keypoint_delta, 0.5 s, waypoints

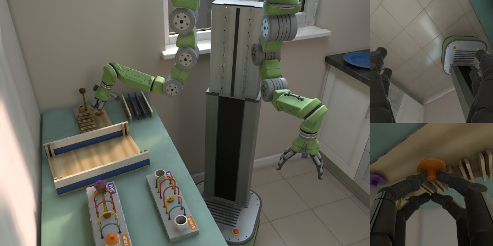R -476 904 1521, -47 88 5, -11 0 -99, 11, tips 18 -12 147, 18 15 146, -18 6 144, -18 -9 145. L 423 846 970, 0 100 0, -93 0 36, 126, tips 18 74 147, 18 -74 147, -18 -74 147, -18 74 147. Base. Camera 974, -1 55 84, 100 1 0

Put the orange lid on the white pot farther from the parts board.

R500463458499500480504500501t500504498i500495498m500500500r500500500 L500500500 B500500500
